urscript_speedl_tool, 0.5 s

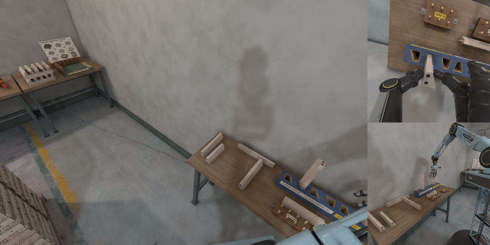R 931 801 337, 0 100 0, -85 0 52, 22, tips 0 -23 175, 30 100 175, 0 21 178, -30 100 175. Base. Camera 1021, 0 64 77, 100 0 0

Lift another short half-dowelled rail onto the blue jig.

speedl(in_tool([0.020, 0.005, -0.058, -0.03, 0.00, -0.01]), a=5)
rq_move(204)
set_thumb([0.000, -0.011, 0.000])
set_index([0.000, 0.030, -0.017])
set_middle([0.000, 0.012, 0.001])
set_ring([0.000, 0.030, -0.017])
set_base([0.000, 0.000, 0.000])
